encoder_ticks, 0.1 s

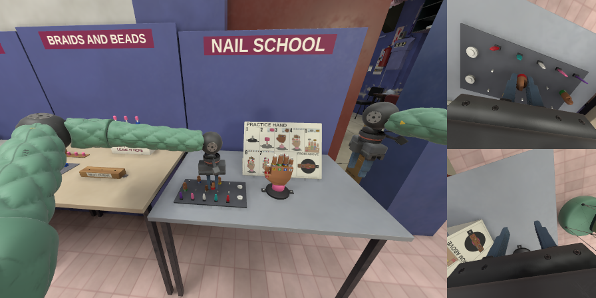R joints 107 47 -101 97 -79 90 -56, 810 -263 182, 0 0 -100, -97 -25 0, 53. L joints 107 58 -111 120 94 -80 -98, 657 278 65, 0 0 -100, -37 93 0, 20. Torso joints 488. Camera 142 33 522, 84 32 -44, 35 -94 0
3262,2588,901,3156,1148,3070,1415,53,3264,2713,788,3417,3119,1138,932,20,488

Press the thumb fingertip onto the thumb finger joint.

3261,2588,900,3156,1148,3070,1415,53,3283,2658,803,3385,3156,1127,1117,0,488
